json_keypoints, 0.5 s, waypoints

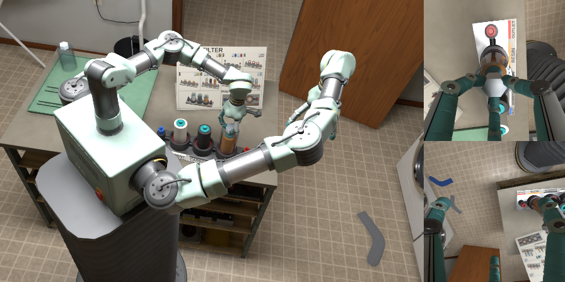R 599 -286 435, 0 0 -100, 0 100 0, 142, tips 0 -82 147, 71 41 147, -71 41 147. L 542 -7 191, 0 0 -100, -52 -86 0, 29, tips 0 22 146, 19 -12 146, -20 -11 146. Base. Camera -267 -609 1321, 48 41 -78, 73 -68 9
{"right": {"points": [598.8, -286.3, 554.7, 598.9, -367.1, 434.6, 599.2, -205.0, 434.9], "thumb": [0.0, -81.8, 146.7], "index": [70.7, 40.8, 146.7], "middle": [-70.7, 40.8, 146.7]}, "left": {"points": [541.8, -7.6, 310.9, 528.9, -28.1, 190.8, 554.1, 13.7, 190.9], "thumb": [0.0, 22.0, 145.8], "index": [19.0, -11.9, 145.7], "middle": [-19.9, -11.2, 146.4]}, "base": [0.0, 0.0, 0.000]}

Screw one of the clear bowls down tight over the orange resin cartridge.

{"right": {"points": [599.1, -286.1, 554.6, 599.2, -366.9, 434.4, 599.5, -204.8, 434.7]}, "left": {"points": [541.7, -8.1, 310.4, 525.5, -3.5, 190.4, 558.3, -11.4, 190.4], "thumb": [-1.0, -6.0, 129.7], "index": [-14.6, 8.8, 120.2], "middle": [16.4, 10.6, 118.5]}, "base": [0.1, 0.0, 0.000]}
